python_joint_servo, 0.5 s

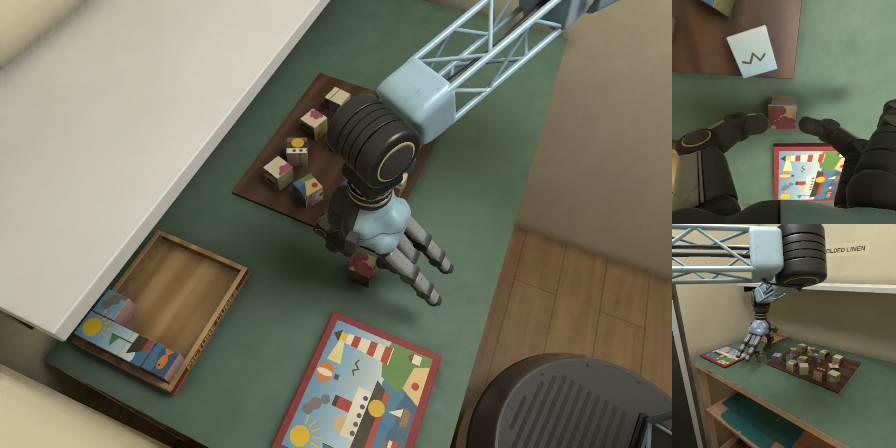R joints 39 87 73 110 -92 74 -119, 644 122 54, -4 -1 -100, -98 -17 4, 37, tips 0 -32 158, 30 125 157, 0 29 160, -30 125 157. Torso joints 615. Camera 482 459 738, 29 -45 -84, -83 -56 1
arm.servo_j([0.678, 1.522, 1.273, 1.929, -1.597, 1.292, -2.069])
arm.gripper.move(0.037)
arm.move_thumb(0.000, -0.032, 0.158)
arm.move_index(0.030, 0.125, 0.157)
arm.move_middle(0.000, 0.029, 0.160)
arm.move_ring(-0.030, 0.125, 0.157)
torso.move(0.615)

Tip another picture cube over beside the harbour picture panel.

arm.servo_j([0.677, 1.552, 1.254, 1.916, -1.629, 1.283, -2.072])
arm.gripper.move(0.032)
arm.move_thumb(0.000, -0.029, 0.157)
arm.move_index(0.030, 0.121, 0.160)
arm.move_middle(0.000, 0.026, 0.159)
arm.move_ring(-0.030, 0.121, 0.160)
torso.move(0.620)
